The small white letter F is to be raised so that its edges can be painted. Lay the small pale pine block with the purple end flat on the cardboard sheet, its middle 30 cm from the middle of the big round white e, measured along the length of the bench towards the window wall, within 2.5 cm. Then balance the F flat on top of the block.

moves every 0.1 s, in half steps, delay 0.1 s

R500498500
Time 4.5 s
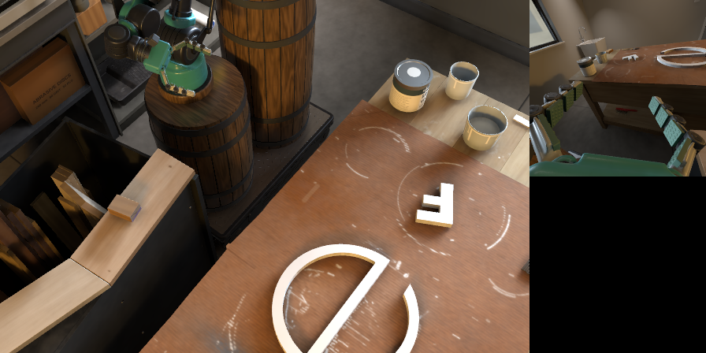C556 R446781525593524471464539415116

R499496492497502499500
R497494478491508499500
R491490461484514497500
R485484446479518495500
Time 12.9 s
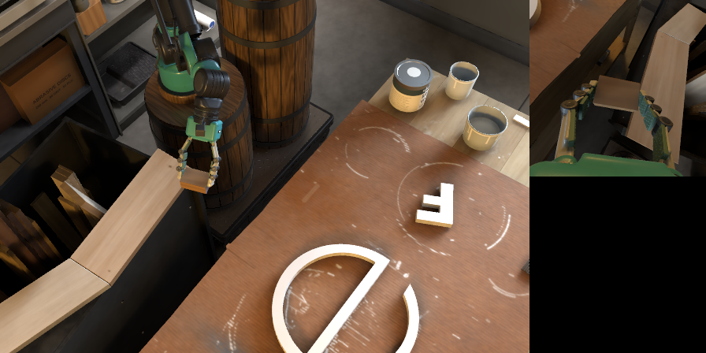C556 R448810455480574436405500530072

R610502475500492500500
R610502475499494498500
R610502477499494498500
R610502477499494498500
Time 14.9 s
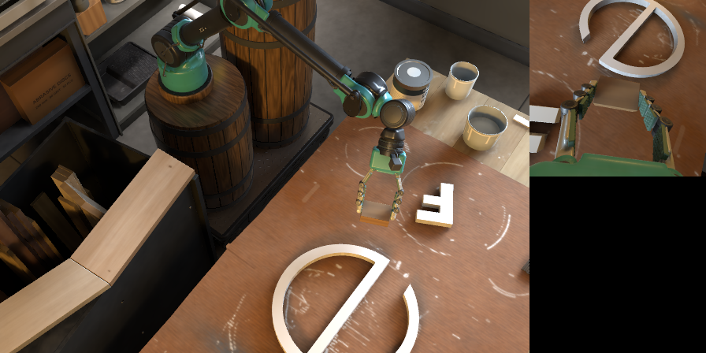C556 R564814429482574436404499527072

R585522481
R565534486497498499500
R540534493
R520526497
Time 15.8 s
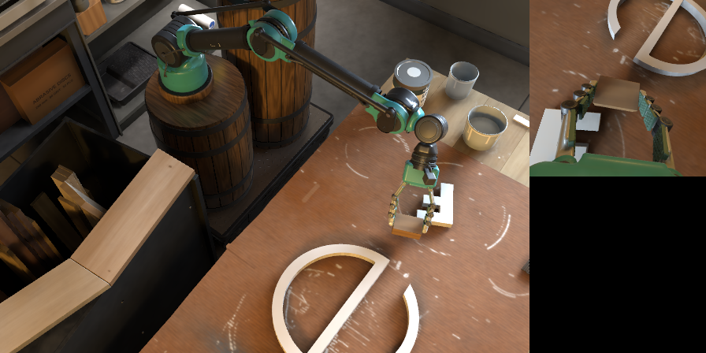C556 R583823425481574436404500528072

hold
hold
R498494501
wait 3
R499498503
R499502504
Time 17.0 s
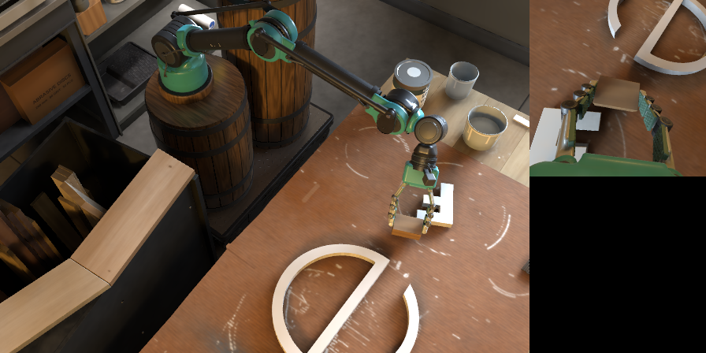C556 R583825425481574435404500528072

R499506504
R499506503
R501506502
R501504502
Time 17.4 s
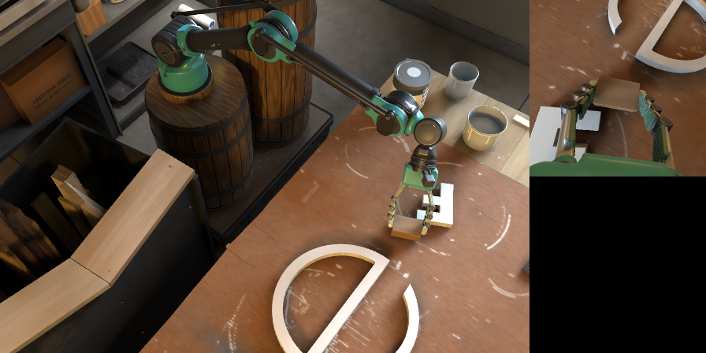C556 R583827426481574435404500528072

R499504503
R498504501
R499496503
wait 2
R498496501
hold
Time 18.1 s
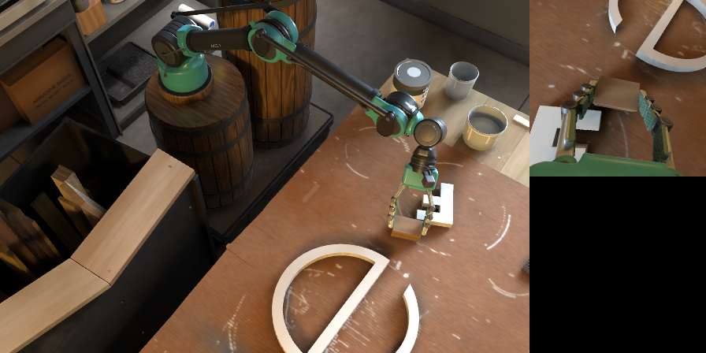C556 R583828426481574435404500528072

hold
R499496503500500500531
hold
hold
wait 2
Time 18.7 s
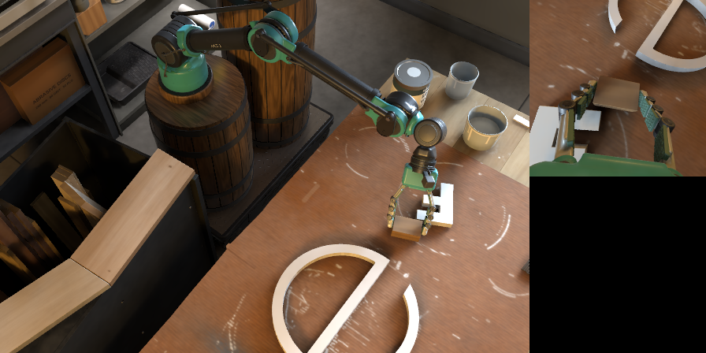C556 R583828426481574436404500528081

hold
hold
hold
R501480510
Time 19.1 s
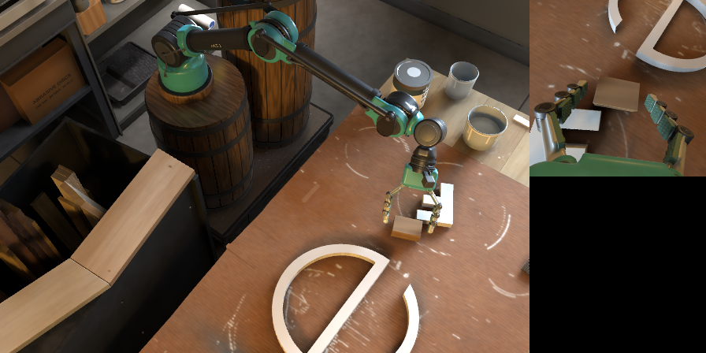C556 R583828426481574436404500528104

R505458521
R513434538
R522424552498498501504
R541440568496496501500
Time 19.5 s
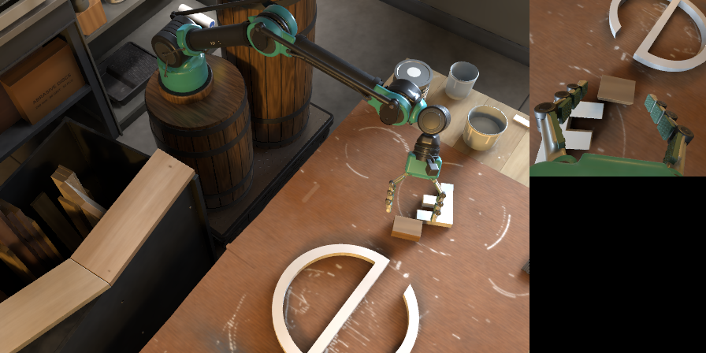C556 R586816433482574435404500528104

R559472579492496503508
R573498583489494504500
R574512580488492502511
R565516573490492501500
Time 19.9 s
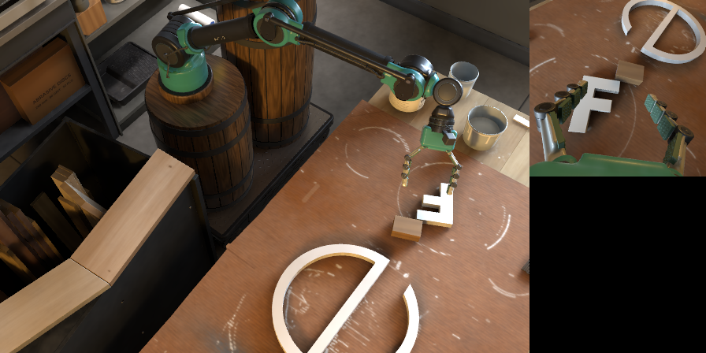C556 R598813447483570431403500524104

R555514561492494503512
R540510543494496502500
R527506529
R512502515
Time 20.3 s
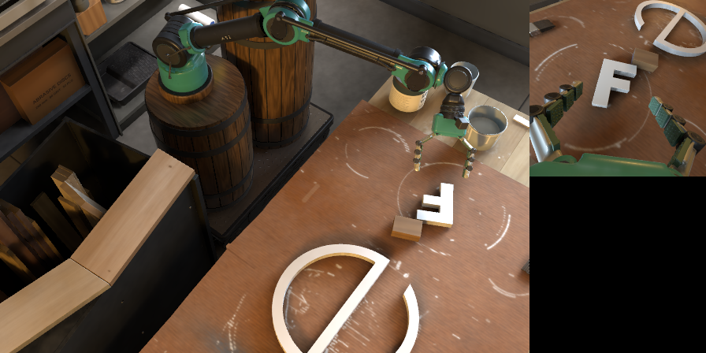C556 R609817459485566426402500520116

R503498508
hold
hold
R496506489
R494518477500500500495
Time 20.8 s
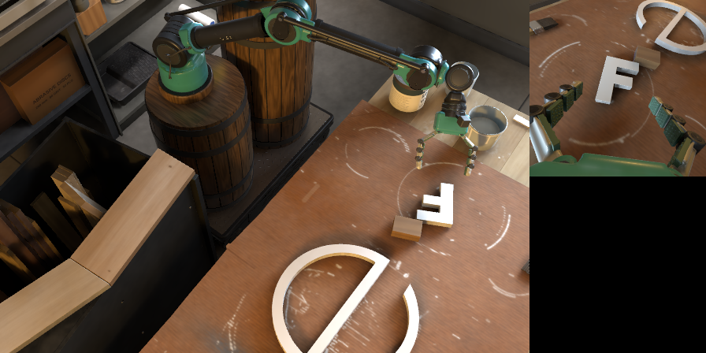C556 R610817460485566426402500520116

R494528464
R493534462498500501492
R490536459
R491532461499500498491
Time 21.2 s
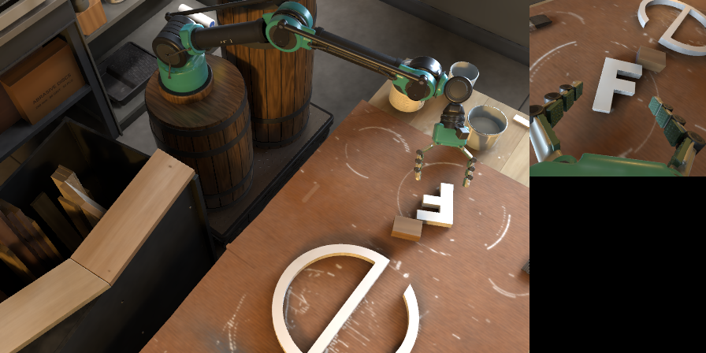C556 R609824452484565426402500520111

R494524470
R496516482
R497506491
hold
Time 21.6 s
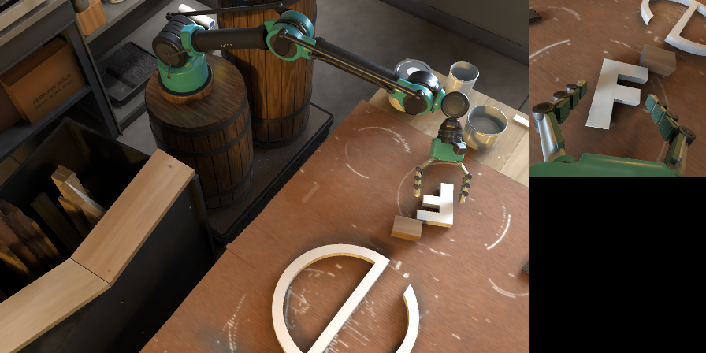C556 R608829447485566426402500520106

hold
R499496503500500500460
R499498503500500500460
R499498503500500500460
hold
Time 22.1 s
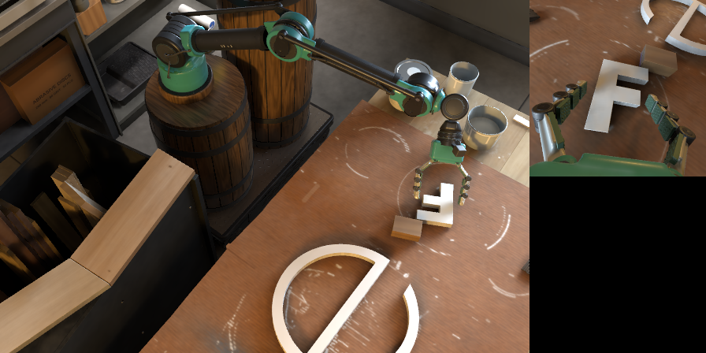C556 R608830446485566426402500520106

hold
R498496501500500500460
R498496501500500500460
R498496501500500500490
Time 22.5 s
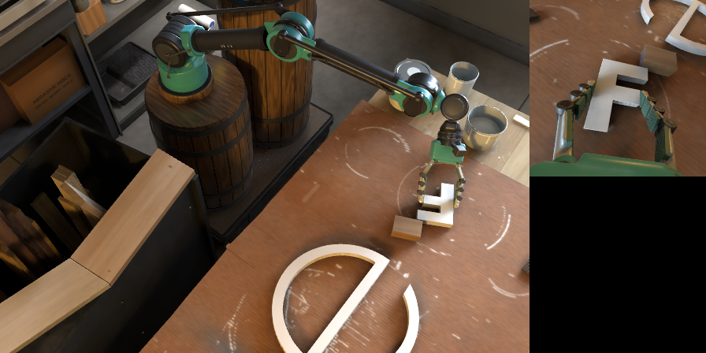C556 R608830446485566426402500520079

R499496503500500500490
R499496503500500500490
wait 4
R501478502
R501456502
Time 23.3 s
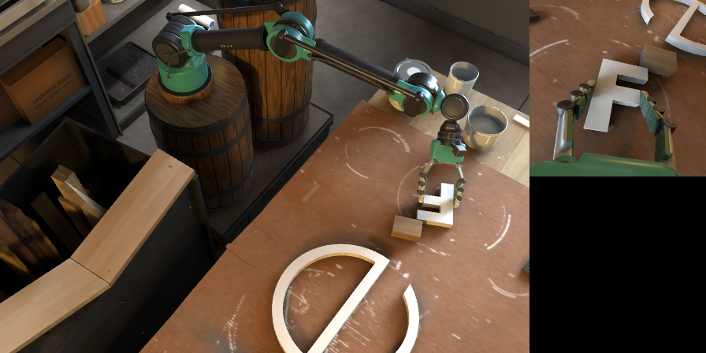C556 R608829446485566426402500520079

R496428501
R487414494
R462428475
R434454455498498501500
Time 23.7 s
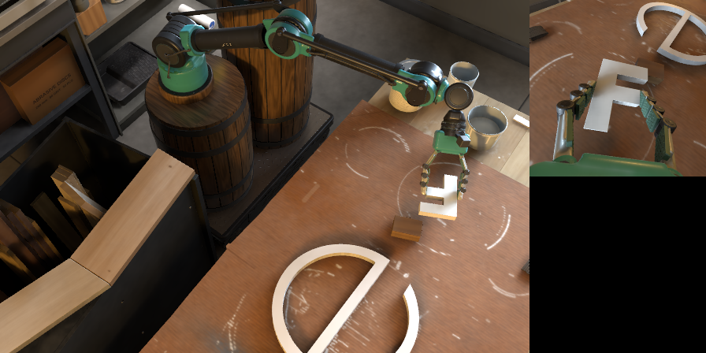C556 R606815445485566427402500521079

R417478444498496501500
R415494445500496500500
R429514453
R448528465
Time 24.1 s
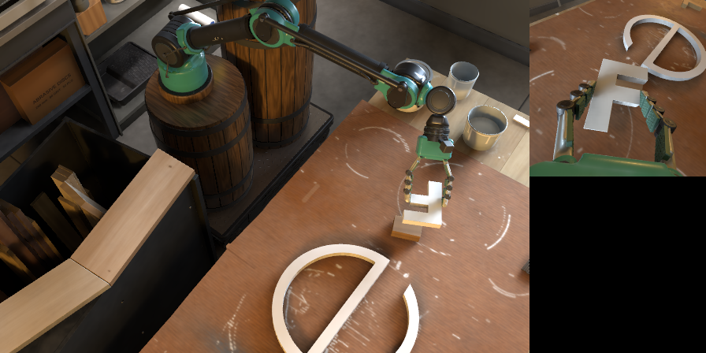C556 R591811434486566426402500518079

R467530480
R484526491
R493514498
hold
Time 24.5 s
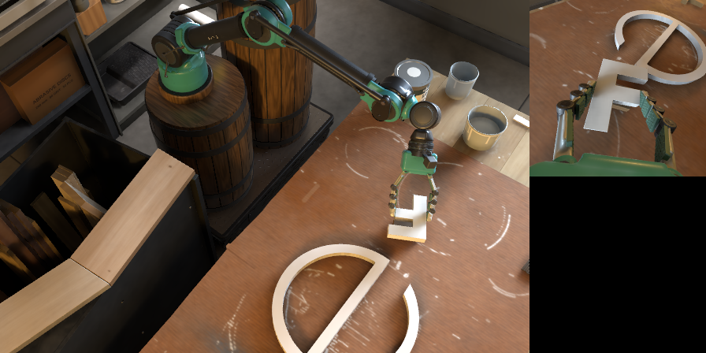C556 R583818429486566426402500518079

R499496503
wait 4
R501496502
hold
hold
hold
R499498503
R499500503
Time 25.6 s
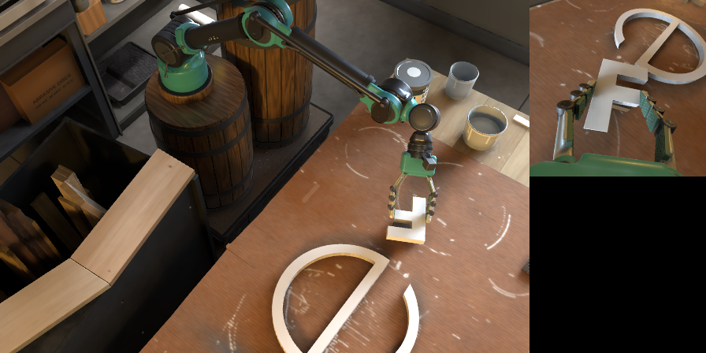C556 R583819429486566426402500518079

R501504502
R501504502
R499504503
R499504503
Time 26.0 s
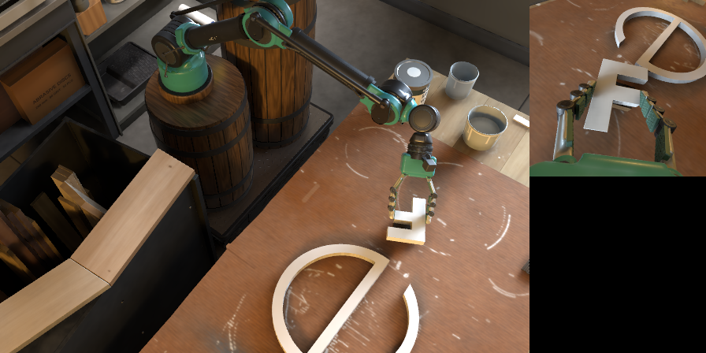C556 R584820429486566426402500518079

R499504503
R499504503
R499502503
R498502501
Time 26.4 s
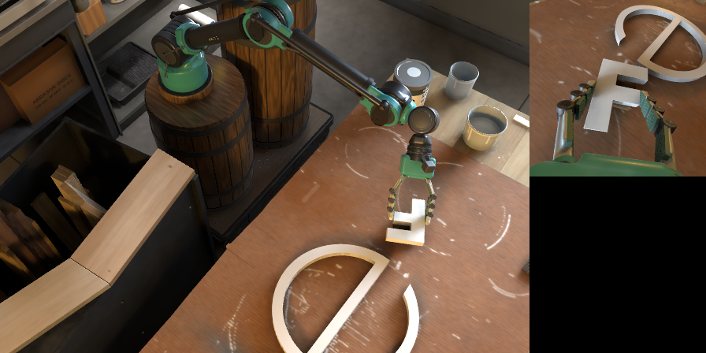C556 R583822429486566426402500518079

R498504501
R498506501
R499496503500500500500
hold
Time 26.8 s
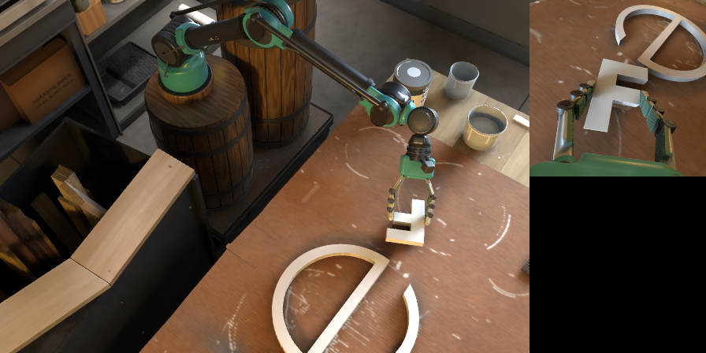C556 R583822429486565426402500518079

hold
R498496501
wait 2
R499498503500500500531
hold
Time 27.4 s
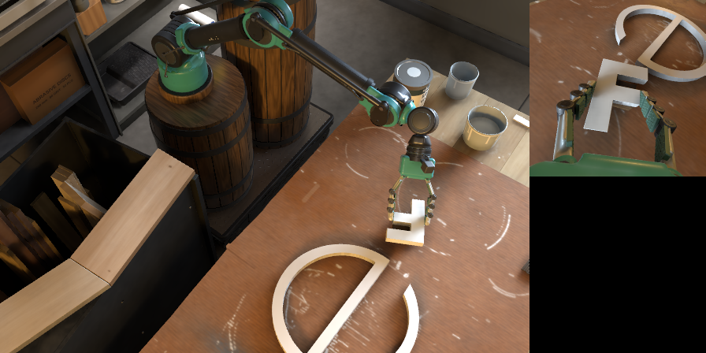C556 R583822429487566426402500518079

hold
hold
R500496500
hold
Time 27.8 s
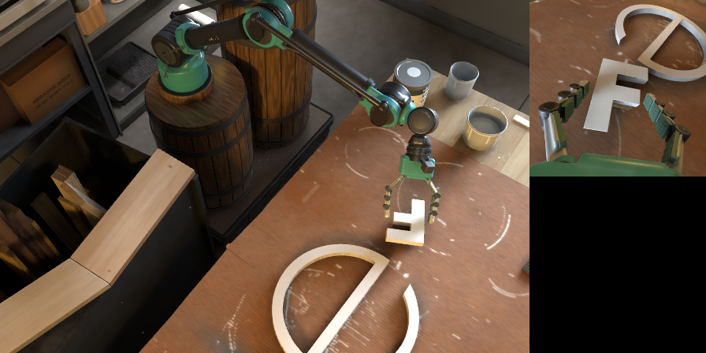C556 R583822429487566426402500518106

hold
R499496503
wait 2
R500484513
R503468527
R506446542
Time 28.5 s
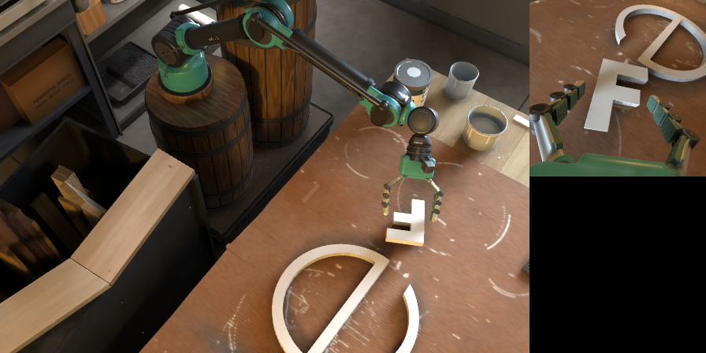C556 R584821429486566426402500518110

R510432554
R511426562
R511424562
R510432554
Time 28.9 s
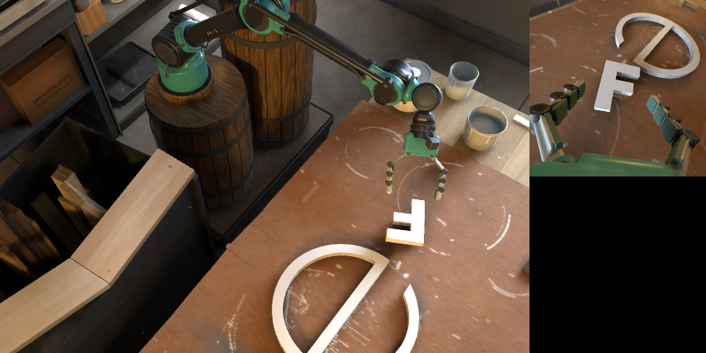C556 R585809440487566426402500518110

R508442546
R503458533
R504470524
R501484510
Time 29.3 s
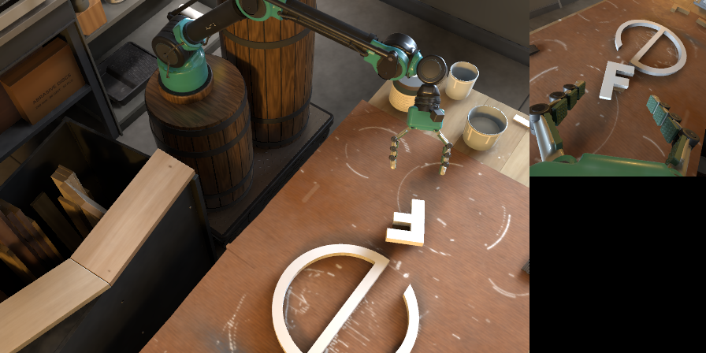C556 R587796450487566426402500518110

R499492504
hold
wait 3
R496498501
hold
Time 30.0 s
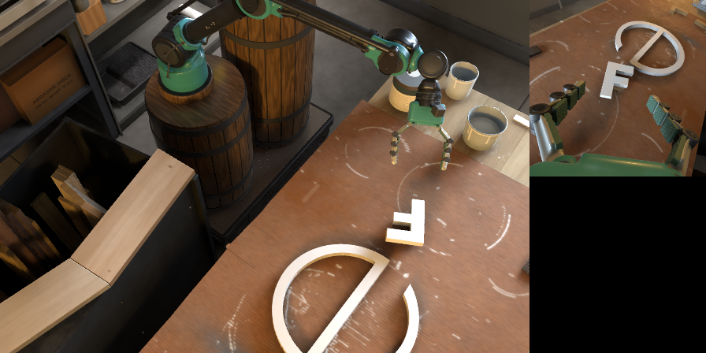C556 R588795451487566426402500518110

hold
hold
hold
hold
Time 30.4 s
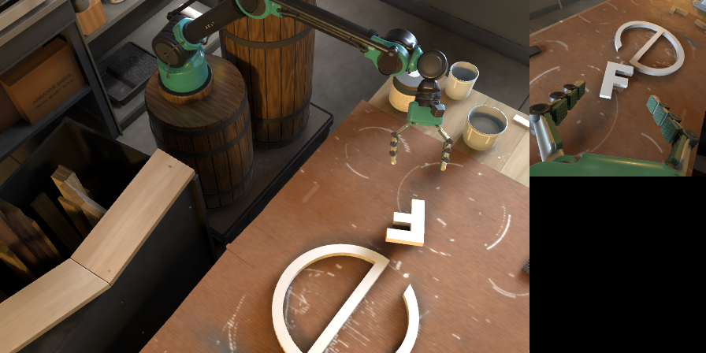C556 R587795451487566426402500518110

hold
hold
hold
hold
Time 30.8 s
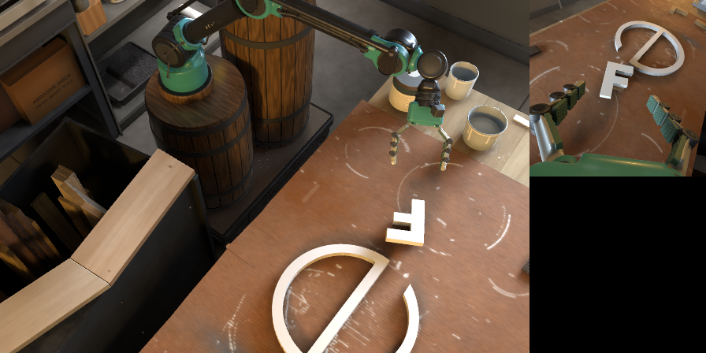C556 R587795451486566426402500518110

done
